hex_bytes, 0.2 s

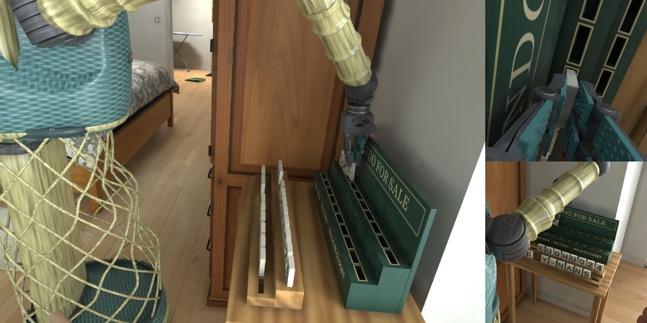R 361 380 940, 12 99 8, -99 11 7, 12. Base. Camera 581, 2 40 92, 100 -6 0

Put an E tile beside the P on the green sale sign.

7F080C838800800800EBC800800800
